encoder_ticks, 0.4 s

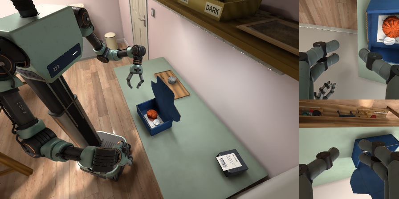R joints 13 19 92 49 -100 -131, 491 -234 231, 4 49 -87, -75 58 30, 29, tips 0 -24 146, 12 23 147, -12 23 147. L joints -4 24 119 57 -105 -125, 372 201 269, -3 -50 -87, 84 46 -30, 30, tips 0 24 145, 12 -23 147, -12 -23 147. Torso joints 921. Base. Camera 689 -483 925, -20 65 -73, 96 27 -2
2196,2267,3093,2611,910,555,29,0,-24,146,12,23,147,-12,23,147,2006,2324,3400,2698,851,628,30,0,24,145,12,-23,147,-12,-23,147,921,0,0,2048

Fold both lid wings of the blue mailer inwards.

2196,2266,3093,2611,910,555,30,0,-24,146,12,23,147,-12,23,147,2007,2324,3399,2698,850,628,30,0,25,145,12,-23,146,-12,-23,146,921,44,-69,2212
